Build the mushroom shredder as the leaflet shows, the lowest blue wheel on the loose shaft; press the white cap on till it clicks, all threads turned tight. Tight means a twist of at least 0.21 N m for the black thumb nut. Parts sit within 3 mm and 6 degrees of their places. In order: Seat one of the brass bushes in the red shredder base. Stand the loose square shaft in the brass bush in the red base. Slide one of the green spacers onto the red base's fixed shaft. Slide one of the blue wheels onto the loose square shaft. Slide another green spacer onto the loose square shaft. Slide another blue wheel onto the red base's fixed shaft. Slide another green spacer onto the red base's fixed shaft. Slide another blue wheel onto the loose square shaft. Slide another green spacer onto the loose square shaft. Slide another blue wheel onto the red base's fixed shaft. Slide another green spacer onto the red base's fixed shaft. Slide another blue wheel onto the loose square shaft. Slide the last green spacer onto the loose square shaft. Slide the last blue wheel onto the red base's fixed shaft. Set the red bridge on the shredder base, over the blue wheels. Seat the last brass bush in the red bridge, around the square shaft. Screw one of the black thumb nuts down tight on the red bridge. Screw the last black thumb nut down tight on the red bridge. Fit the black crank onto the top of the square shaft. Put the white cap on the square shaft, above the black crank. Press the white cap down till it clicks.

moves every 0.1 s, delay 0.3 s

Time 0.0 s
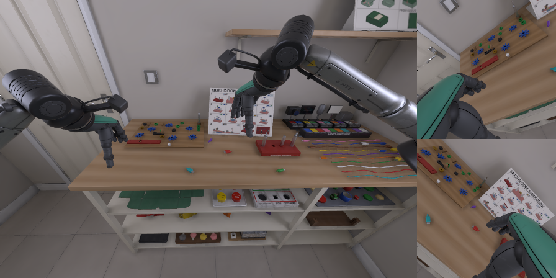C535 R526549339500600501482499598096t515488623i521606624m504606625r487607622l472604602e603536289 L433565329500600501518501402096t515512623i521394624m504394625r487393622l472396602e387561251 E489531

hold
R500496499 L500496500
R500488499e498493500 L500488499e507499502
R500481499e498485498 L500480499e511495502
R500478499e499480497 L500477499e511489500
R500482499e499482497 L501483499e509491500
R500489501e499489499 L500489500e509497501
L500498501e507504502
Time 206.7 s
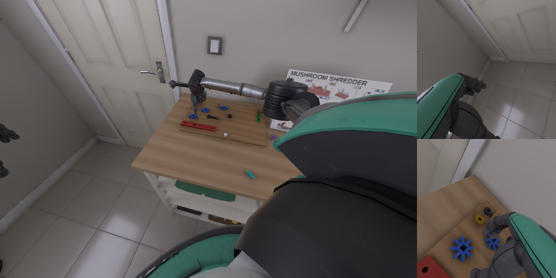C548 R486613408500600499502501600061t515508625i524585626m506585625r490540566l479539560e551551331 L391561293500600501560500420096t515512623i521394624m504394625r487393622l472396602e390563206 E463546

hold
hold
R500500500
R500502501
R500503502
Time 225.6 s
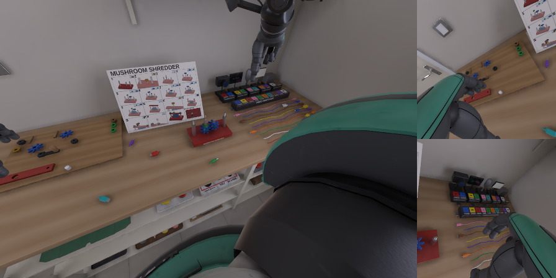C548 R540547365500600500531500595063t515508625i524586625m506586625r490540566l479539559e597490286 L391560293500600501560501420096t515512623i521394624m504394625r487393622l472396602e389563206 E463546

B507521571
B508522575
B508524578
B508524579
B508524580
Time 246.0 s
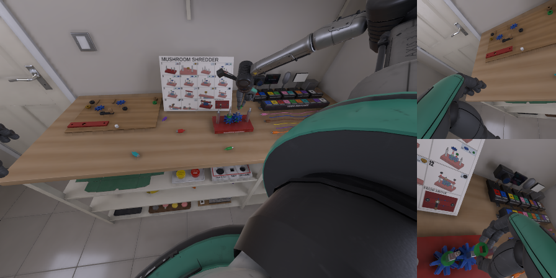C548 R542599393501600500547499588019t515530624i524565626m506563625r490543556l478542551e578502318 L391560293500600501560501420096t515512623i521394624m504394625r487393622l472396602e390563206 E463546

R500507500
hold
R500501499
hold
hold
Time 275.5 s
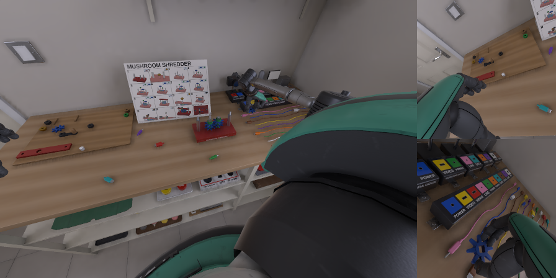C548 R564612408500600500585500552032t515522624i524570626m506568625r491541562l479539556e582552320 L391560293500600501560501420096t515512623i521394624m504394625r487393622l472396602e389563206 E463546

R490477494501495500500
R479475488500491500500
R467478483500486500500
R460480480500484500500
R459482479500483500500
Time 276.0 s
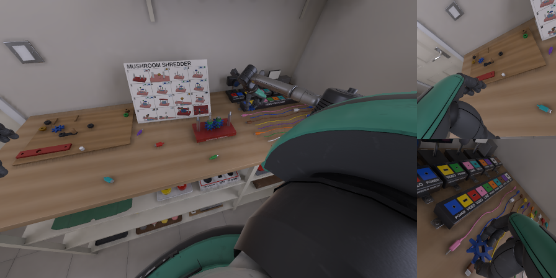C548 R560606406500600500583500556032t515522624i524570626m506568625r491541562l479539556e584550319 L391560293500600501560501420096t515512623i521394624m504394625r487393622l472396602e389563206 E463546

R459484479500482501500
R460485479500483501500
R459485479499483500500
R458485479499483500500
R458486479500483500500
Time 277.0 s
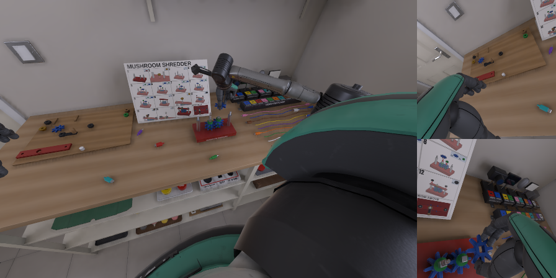C548 R516590383500600500533500594032t515522624i524570626m506568625r491541562l479539556e584548320 L391560293500600501560500420096t515512623i521394624m504394625r487393622l472396602e390563206 E463546

R494512496499497500500
R499504499500499501500
hold
hold
R501503504
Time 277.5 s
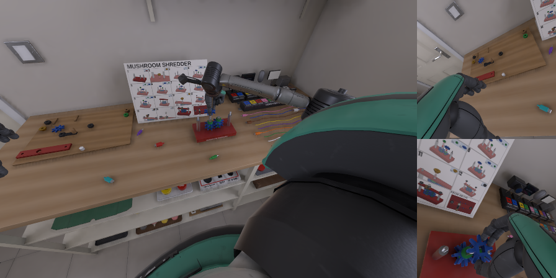C548 R506594378500600500519500598032t515522624i524570626m506568625r491541562l479539556e580552321 L391560293500600501560500420096t515512623i521394624m504394625r487393622l472396602e390563206 E463546

R503508507500501499500
R502514505
R501518502
R500517500
R500515500
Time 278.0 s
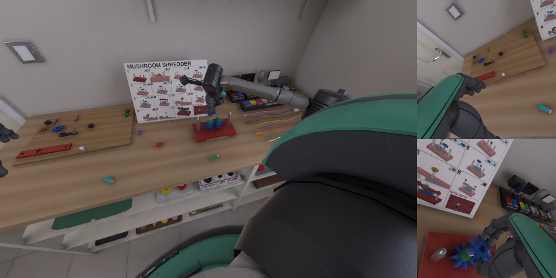C548 R507596380500600500520500598032t515522624i524570626m506568625r491541562l479539556e580552321 L391560293500600501560501420096t515512623i521394624m504394625r487393622l472396602e390563206 E463546

R501512500
R500508500
R500504500
hold
hold
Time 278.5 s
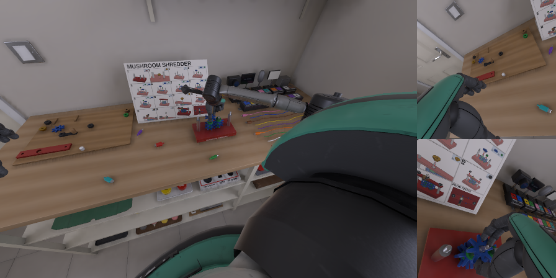C548 R507605380500600500520500598032t515522624i524570626m506568625r491541562l479539556e580554321 L391560293500600501560501420096t515512623i521394624m504394625r487393622l472396602e390563206 E463546

hold
R500500499501500500500
R500501499502499499500
R500502499502499499500
R500503499502499499500
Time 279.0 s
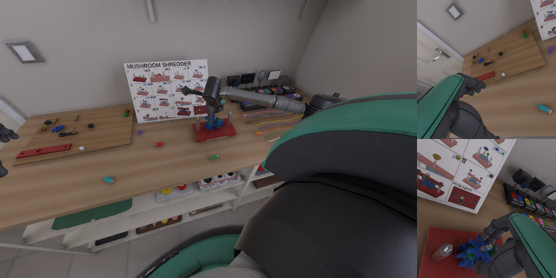C548 R507605380500600500520500598031t515523624i524570626m506568625r491541562l479539556e580554320 L391560293500600501560501420096t515512623i521394624m504394625r487393622l472396602e390563206 E463546

R500508500
R500511500
R500508500
hold
hold
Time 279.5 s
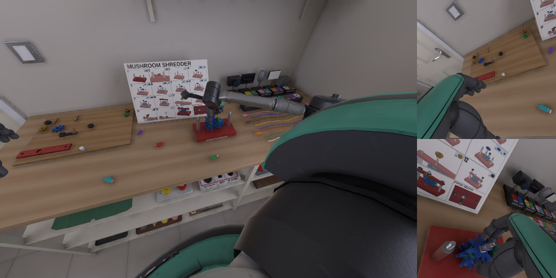C548 R507608380502600503518497598031t515523624i524570626m506568625r491541562l479539556e580555320 L391560293500600501560501420096t515512623i521394624m504394625r487393622l472396602e390563206 E463546

Rt500502500m500500501
Rt500501500i500499500m500500501
Rt500499500i500501500m500501500
Rt500499500i500502500m500502499
Rt500498500i500502500m500503500
Rt500497500i500503500m500503500
Rt500493500i500507500m500508500r500500501l500500501
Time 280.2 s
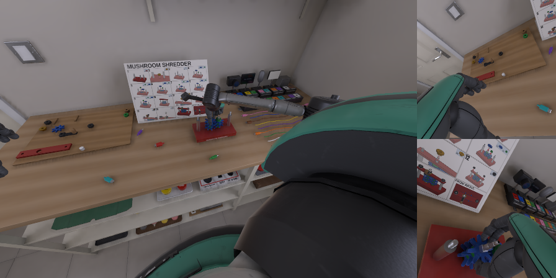C548 R507609380502600503518497598032t515522624i524571626m506568625r491541562l479539556e580556320 L391560293500600501560501420096t515512623i521394624m504394625r487393622l472396602e390563206 E463546

Rt500489500i499513499m500515500r500500502l500500502
Rt500489500i499516499m501519500
Rt500493500i499510499r499500502l500500502
Ri500502500m500503500
Ri500497501m500497501r500499501
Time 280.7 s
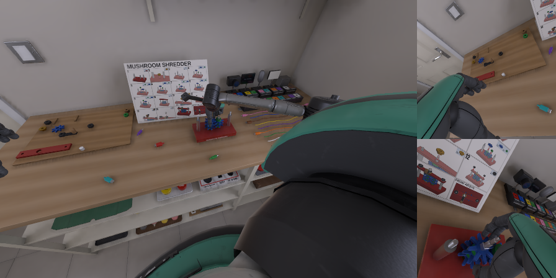C548 R507610380502600503518497598054t515513624i524582625m506581625r491541564l479539558e580556320 L391560293500600501560501420096t515512623i521394624m504394625r487393622l472396602e390563206 E463546

R500498500r500499501
R500490500
R500480500499500501500m500499500
R500471500
R500467500498500501500
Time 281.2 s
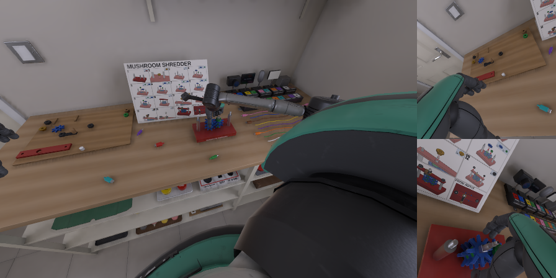C548 R507609380502600503518497598063t514508624i523586626m506586626r490540566l478539559e580556320 L391560293500600501560501420096t515512623i521394624m504394625r487393622l472396602e390563206 E463546

R500474500
R500484500499500501500
R500493500
R501498500499500500500
hold
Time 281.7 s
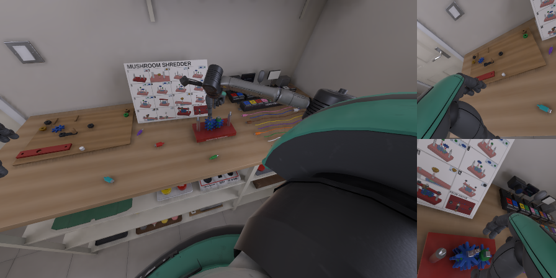C548 R507595380500600501518499598063t514508624i523586626m506586625r490540566l478539559e581552321 L391560293500600501560501420096t515512623i521394624m504394625r487393622l472396602e390563206 E463546

hold
hold
B504505505
B511514513
B518525523
B524535531
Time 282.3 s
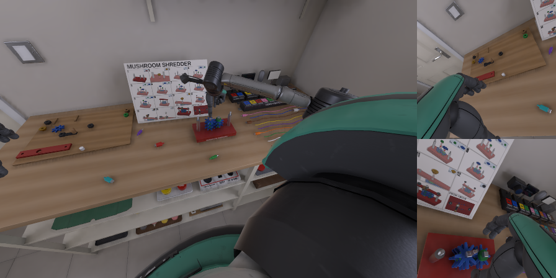C548 R507594380500600500518500598063t514508624i523586626m506586625r490540566l478539559e581551321 L391560293500600501560501420096t515512623i521394624m504394625r487393622l472396602e390563206 E463546

B529544538
B533549543
B535552546
R500499499 B535552546
B534551545
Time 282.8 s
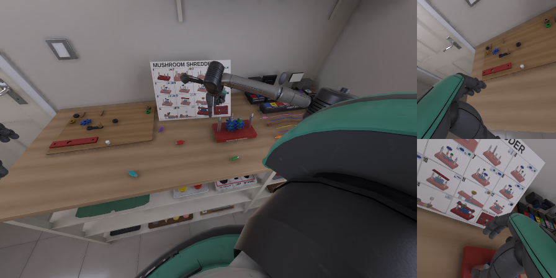C548 R507594380499600500518500598063t514508624i523586626m506586625r490540566l478539559e580551321 L391560293500600500560501420096t515512623i521394624m504394625r487393622l472396602e389563206 E463546

B532547543
B528542538
B523534530
B517525522
B510514513
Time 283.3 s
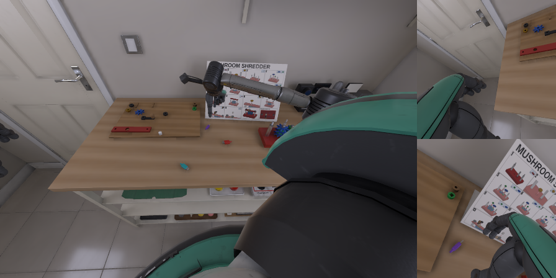C548 R507594380500600500518500598063t514508624i523586626m506586625r490540566l478539559e581551321 L391560293500600501560500420096t515512623i521394624m504394625r487393622l472396602e390563206 E463546

B505506506
B507505506
B514511513
B523519522
B530525528
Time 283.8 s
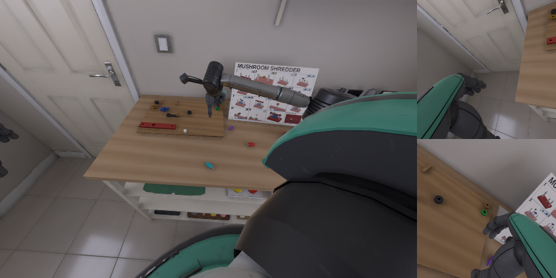C548 R507594380500600500518500598063t514508624i523586626m506586625r490540566l478539559e582551321 L391561293500600501560500420096t515512623i521394624m504394625r487393622l472396602e391563206 E463546

B534529531
B534530532
B532528531
B528524528
B522519522
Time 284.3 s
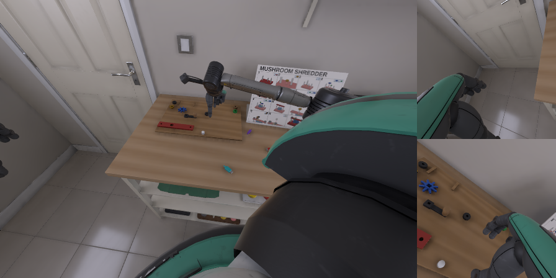C548 R507594380500600500518500598063t514508624i523586626m506586625r490540566l478539559e581551321 L391560293500600501560500420096t515512623i521394624m504394625r487393622l472396602e390563206 E463546

B515512515
B507505507
hold
hold
hold
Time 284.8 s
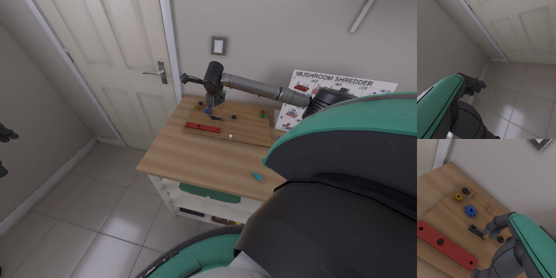C548 R507594380500600500518500598063t514508624i523586626m506586625r490540566l478539559e582551321 L391561293500600501560500420096t515512623i521394624m504394625r487393622l472396602e391563206 E463546

hold
hold
hold
hold
hold
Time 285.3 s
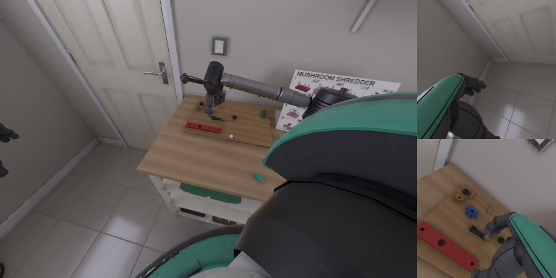C548 R507594380500600500518500598063t514508624i523586626m506586625r490540566l478539559e580551321 L391560293500600501560501420096t515512623i521394624m504394625r487393622l472396602e389563206 E463546

R512502504500504500500t501502500m500498500
R523505509500509500500t501508500i501494500m500492500
R533508513500514500500t500511500i501490500m500493500
R540509515500516500500t500504500i500491500m500495500
R543509517500517500500t500503500m500496500
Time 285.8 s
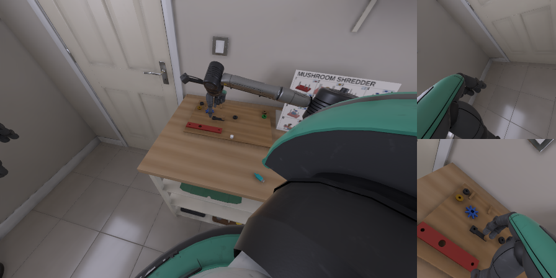C548 R508595381500600500521500598062t515508624i523586626m506585625r490540566l478539559e581551321 L391560293500600501560501420096t515512623i521394624m504394625r487393622l472396602e389563206 E463546

R543509517500517500500m500498500
R543509517500517500500t500503499i500498499m500498499r500501498l501500499
R544509516500518499500t500499500i500499500m500499500r500501500l501500500
R543509516500518499500t500502500i500498500m500498500r500500499l500500499
R543509516500517500500t500501500i500501500m500499500r500500501l500500501
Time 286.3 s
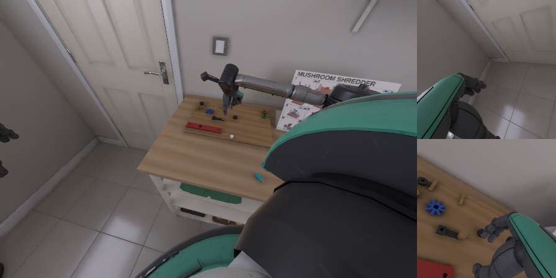C548 R529599389499600500548500588044t515516624i524576626m506576625r490540566l478539559e588547318 L391560293500600501560501420096t515512623i521394624m504394625r487393622l472396602e389563206 E463546

R543508517500517500500
R543507517500517499500
R542507516500517499500
R542507516500517500500
R542506516500518500500
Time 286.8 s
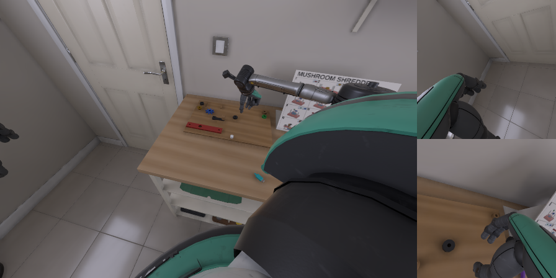C548 R553604398500600500574501568041t515519624i524575625m506575625r490540566l479539559e590545316 L391560293500600501560501420096t515512623i521394624m504394625r487393622l472396602e390563206 E463546

R542507516500517500500
R540511515500516499500
R535515514501514499500
R522520509501510499500
R510521504
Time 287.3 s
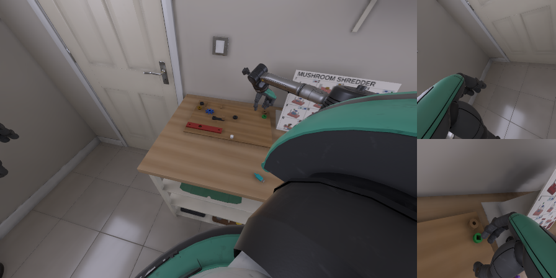C548 R577608407499600499592501540041t515519624i524575625m506575625r490540566l479539560e586548318 L391560293500600501560501420096t515512623i521394624m504394625r487393622l472396602e390563206 E463546

R503513501
hold
hold
hold
hold
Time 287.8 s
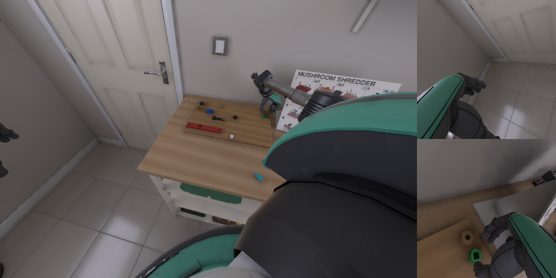C548 R588617411500600500597500526041t515519624i524575625m506575625r490540566l479539560e579553322 L391560293500600501560501420096t515512623i521394624m504394625r487393622l472396602e390563206 E463546

hold
R499500500
R499500501
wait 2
R500499500500501500500
hold
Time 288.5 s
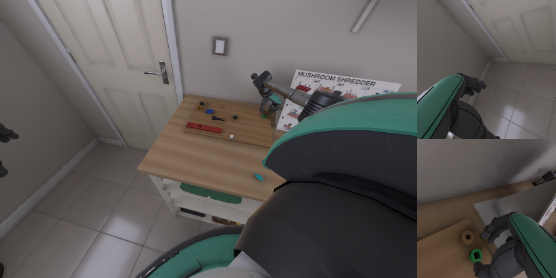C548 R588617411500600500596500526041t515519624i524575625m506575625r490540566l479539560e578553322 L391560293500600501560501420096t515512623i521394624m504394625r487393622l472396602e390563206 E463546

R500501499
R500503498
R501504497
R501505497
R500505498
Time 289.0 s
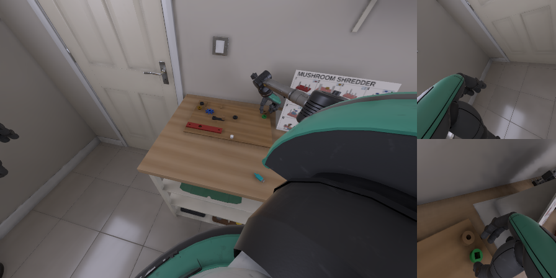C548 R587617411500600500597500525041t515519624i524575625m506575625r490540566l479539560e578553322 L391560293500600501560501420096t515512623i521394624m504394625r487393622l472396602e390563206 E463546

R500505498
R500505498
R500505498
R500505499
R500505499
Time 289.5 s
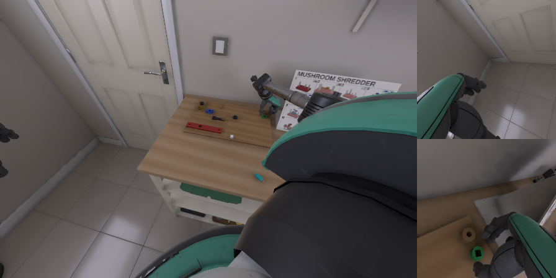C548 R588620410500600500597500526041t515519624i524575625m506575625r490540566l479539560e579554321 L391560293500600501560501420096t515512623i521394624m504394625r487393622l472396602e390563206 E463546

R500505500
R500505500
R500505500
R500505500
R500505500
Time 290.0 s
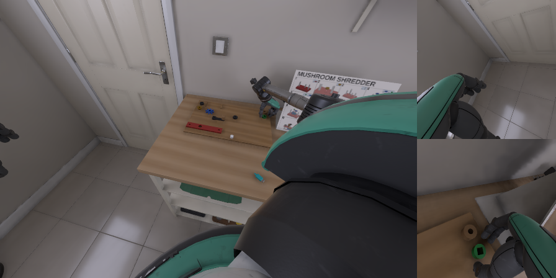C548 R588623410500600500597500526041t515519624i524575625m506575625r490540566l479539560e578555321 L391560293500600501560501420096t515512623i521394624m504394625r487393622l472396602e389563206 E463546

R499499500
R499499500
hold
hold
hold
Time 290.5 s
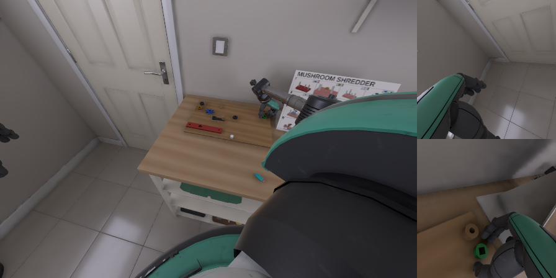C548 R588624410500600500597499526041t515519624i524575625m506575625r490540566l479539560e578556322 L391560293500600501560501420096t515512623i521394624m504394625r487393622l472396602e390563207 E463546

hold
Rt500504500i500495500m500496500
Rt500510500i500490500m500490500
Rt500511500i500488500m500489500
Rt500510500i500489500m500489500
